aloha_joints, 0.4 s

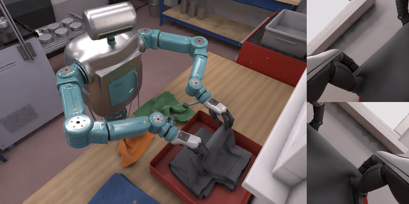R joints 105 31 -103 95 13 -51 92, 712 -87 169, 59 12 -80, 79 15 60, 1, tips 22 42 122, 17 61 125, 4 56 123. L joints 103 31 -99 96 12 -60 92, 710 102 169, 61 -5 -79, -79 6 -61, 3, tips 16 -43 122, 20 -61 125, 4 -61 125. Torso joints 210. Base. Camera 806 -478 867, -45 50 -74, 74 67 0
[1.790, 0.539, -1.727, 1.682, 0.206, -1.047, 1.603, 0.03, 0.016, -0.043, 0.122, 0.020, -0.061, 0.125, 0.004, -0.061, 0.125, 1.841, 0.543, -1.793, 1.655, 0.230, -0.885, 1.610, 0.01, 0.022, 0.042, 0.122, 0.017, 0.061, 0.125, 0.004, 0.056, 0.123, 0.210, 0.000, 0.000, 0.000]

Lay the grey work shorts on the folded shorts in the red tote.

[1.761, 0.562, -1.732, 1.755, 0.235, -1.093, 1.601, 0.00, 0.018, -0.063, 0.112, 0.020, -0.042, 0.118, 0.004, -0.053, 0.121, 1.818, 0.566, -1.803, 1.731, 0.263, -0.935, 1.597, 0.00, 0.018, 0.063, 0.112, 0.020, 0.040, 0.117, 0.005, 0.051, 0.121, 0.210, 0.000, 0.000, 0.000]
